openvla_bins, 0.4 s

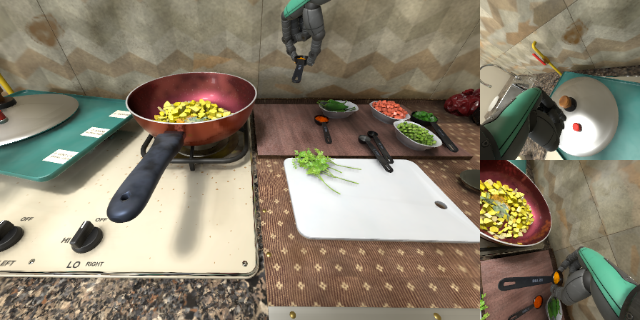R 129 -213 414, 25 59 76, -61 -51 60, 15, tips 15 27 124, 15 68 125, 7 45 65, -10 42 58, -22 41 53. L -517 -177 375, 0 77 63, 70 45 -55, 0, tips 21 -44 81, 18 -48 124, 6 -44 74, -10 -40 66, -22 -38 60. Base. Head 0 24. Camera 304, 0 -76 -65

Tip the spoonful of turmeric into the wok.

65 126 114 120 138 157 0 128 128 128 128 128 128 128 128 128 128 128 128 128 128 128 128 128 128 128 128 128 0 128 128 128 128 128 128 128 128 128 128 128 128 128 128 128 128 128 128 128 128
